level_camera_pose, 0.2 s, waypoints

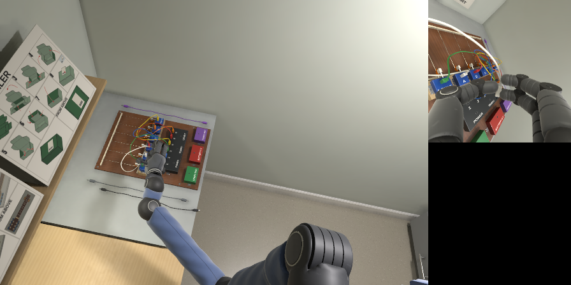R -111 1350 835, -9 39 92, 53 -76 38, 2, tips 0 -14 158, 15 11 160, -15 11 160. Base. Camera 1557, 10 83 55, 99 -12 0
R472837459491539592553424538002t500500500i500500500m500500500 B500500500

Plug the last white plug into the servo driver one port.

R477841458497532595572435525000t500506497i500496498m500495498
